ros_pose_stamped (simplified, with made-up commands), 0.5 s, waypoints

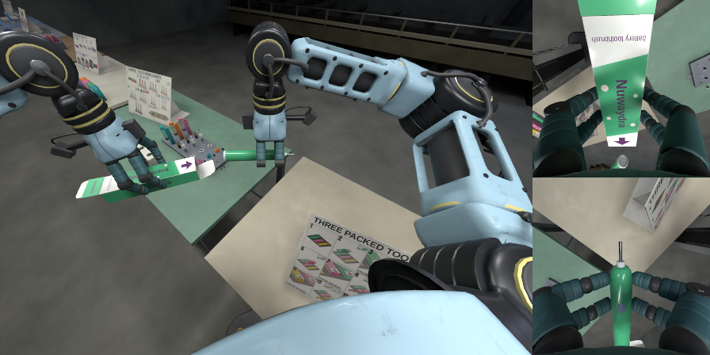R 412 -140 1259, -5 -1 -100, -94 34 5, 20, tips 19 -18 109, 19 18 109, -19 18 109, -19 -18 109. L 449 121 1267, -6 -17 -98, 100 -4 -5, 46, tips 19 30 130, 19 -32 131, -19 -31 131, -19 31 131. Base. Head -20 50. Camera 127 -26 1566, 60 -22 -77, -34 -94 0
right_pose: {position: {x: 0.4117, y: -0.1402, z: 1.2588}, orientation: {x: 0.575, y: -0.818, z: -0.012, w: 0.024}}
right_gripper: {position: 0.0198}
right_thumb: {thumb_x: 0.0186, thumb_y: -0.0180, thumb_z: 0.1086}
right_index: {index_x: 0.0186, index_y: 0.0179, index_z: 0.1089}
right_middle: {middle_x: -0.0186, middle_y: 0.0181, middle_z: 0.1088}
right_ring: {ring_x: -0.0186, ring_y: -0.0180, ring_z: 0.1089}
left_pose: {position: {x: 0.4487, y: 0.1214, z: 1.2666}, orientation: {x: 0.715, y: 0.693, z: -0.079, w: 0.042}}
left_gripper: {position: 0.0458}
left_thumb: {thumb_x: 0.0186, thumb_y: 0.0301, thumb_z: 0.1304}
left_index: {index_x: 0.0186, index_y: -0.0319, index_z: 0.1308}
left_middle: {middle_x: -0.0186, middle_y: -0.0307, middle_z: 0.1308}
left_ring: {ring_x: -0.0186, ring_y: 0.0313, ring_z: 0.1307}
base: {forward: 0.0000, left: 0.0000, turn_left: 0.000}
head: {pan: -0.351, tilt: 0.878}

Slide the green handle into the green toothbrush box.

right_pose: {position: {x: 0.4108, y: -0.1222, z: 1.2636}, orientation: {x: 0.560, y: -0.828, z: -0.017, w: 0.023}}
right_gripper: {position: 0.0050}
right_thumb: {thumb_x: 0.0187, thumb_y: -0.0138, thumb_z: 0.1060}
right_index: {index_x: 0.0186, index_y: 0.0110, index_z: 0.1047}
right_middle: {middle_x: -0.0186, middle_y: 0.0115, middle_z: 0.1047}
right_ring: {ring_x: -0.0186, ring_y: -0.0114, ring_z: 0.1051}
left_pose: {position: {x: 0.4490, y: 0.1205, z: 1.2672}, orientation: {x: 0.715, y: 0.693, z: -0.079, w: 0.042}}
left_gripper: {position: 0.0313}
left_thumb: {thumb_x: 0.0186, thumb_y: 0.0205, thumb_z: 0.1287}
left_index: {index_x: 0.0186, index_y: -0.0175, index_z: 0.1282}
left_middle: {middle_x: -0.0186, middle_y: -0.0163, middle_z: 0.1281}
left_ring: {ring_x: -0.0186, ring_y: 0.0176, ring_z: 0.1281}
base: {forward: 0.0001, left: 0.0000, turn_left: 0.000}
head: {pan: -0.349, tilt: 0.877}
